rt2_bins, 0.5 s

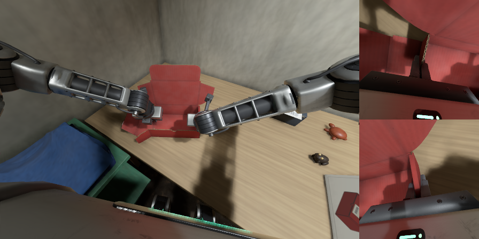R 474 -11 33, 65 8 -76, 12 -99 0, 9. L 443 199 21, 39 3 -92, 11 -99 1, 2. Base. Head 10 52. Camera 114 14 475, 61 11 -79, 18 -98 0

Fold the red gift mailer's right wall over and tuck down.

0 133 84 129 127 128 124 255 135 86 128 128 129 126 255 128 128 128 128 128
